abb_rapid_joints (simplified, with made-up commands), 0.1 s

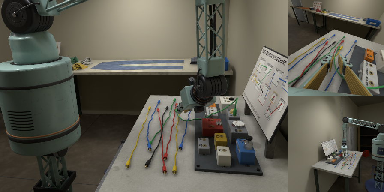R joints 92 69 109 63 56 3, 256 -582 54, 75 31 -58, 38 -92 0, 21. Torso joints 348. Base. Camera -886 -612 501, 93 18 -31, 17 -98 -5
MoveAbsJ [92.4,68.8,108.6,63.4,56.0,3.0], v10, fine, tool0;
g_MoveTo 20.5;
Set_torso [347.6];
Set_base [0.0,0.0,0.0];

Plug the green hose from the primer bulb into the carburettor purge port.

MoveAbsJ [90.7,68.8,112.4,72.0,54.5,-1.2], v400, fine, tool0;
g_MoveTo 13.5;
Set_base [0.1,0.0,0.0];
